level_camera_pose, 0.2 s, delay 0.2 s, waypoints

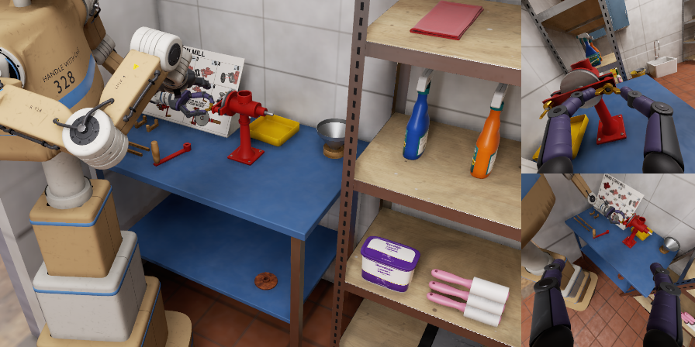R -214 599 1208, -12 63 77, 98 -7 20, 126, tips 0 -74 146, 0 74 147. L -205 904 1699, 86 -1 -51, -48 30 -82, 35, tips 0 26 146, 0 -26 146. Base. Camera 1104, -1 57 82, 100 2 0
R447650552488563577598493520126t500500500i500500500 L449726675586499449452530418035t500500500i500500500 B500500500

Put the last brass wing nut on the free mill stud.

L449726674586498449452531418021t500487496i500519494
